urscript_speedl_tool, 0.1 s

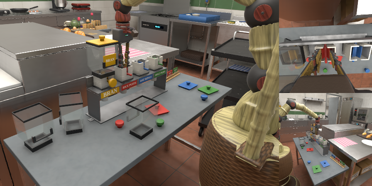R -69 341 1023, 1 100 -1, 68 0 73, 30. Base. Camera 566, 1 43 90, 100 -3 0

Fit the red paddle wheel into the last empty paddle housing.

speedl(in_tool([0.000, 0.000, 0.000, 0.00, 0.00, 0.00]), a=5)
rq_move(168)
set_base([0.000, 0.000, 0.00])
